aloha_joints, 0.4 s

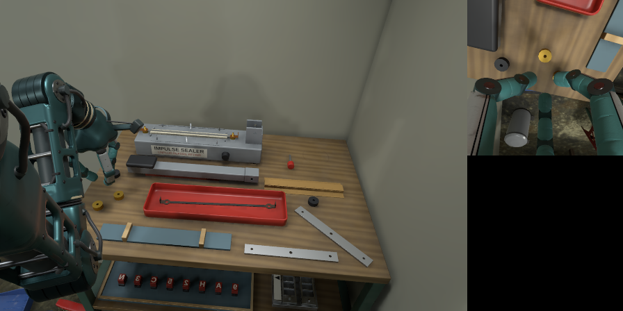R joints -17 12 125 -24 -102 -155, 445 64 80, 0 -1 -100, -94 35 -1, 26, tips 0 -21 153, 19 11 152, -18 10 153. Torso joints 652. Base. Camera -88 -205 574, 78 -3 -63, 0 -100 4
[-0.296, 0.218, 2.181, -0.417, -1.787, -2.712, 0.17, 0.000, -0.021, 0.153, 0.019, 0.011, 0.152, -0.018, 0.010, 0.153, 0.652, 0.000, 0.000, 0.000]

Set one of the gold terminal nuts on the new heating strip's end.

[-0.346, 0.135, 2.222, -0.396, -1.740, -2.710, 0.18, 0.000, -0.021, 0.152, 0.019, 0.011, 0.152, -0.018, 0.011, 0.152, 0.652, 0.000, 0.000, 0.000]
